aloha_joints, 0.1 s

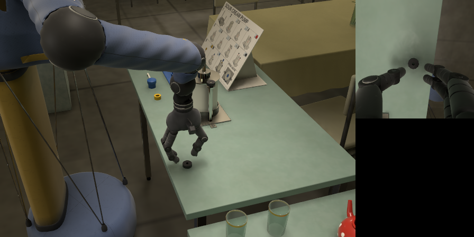R joints 92 77 -122 125 -64 -16 -54, 479 -486 52, 0 1 -100, -99 -13 0, 44, tips 0 -34 176, 15 33 178, -15 33 178. Torso joints 786. Base. Camera 336 -1520 876, 10 83 -55, 99 -14 -3
[1.609, 1.349, -2.130, 2.174, -1.120, -0.283, -0.946, 0.29, 0.000, -0.034, 0.176, 0.015, 0.033, 0.178, -0.015, 0.033, 0.178, 0.786, 0.000, 0.000, 0.000]

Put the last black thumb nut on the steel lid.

[1.606, 1.349, -2.130, 2.163, -1.115, -0.280, -0.957, 0.29, 0.000, -0.034, 0.176, 0.015, 0.033, 0.178, -0.015, 0.033, 0.178, 0.786, 0.000, 0.000, 0.000]
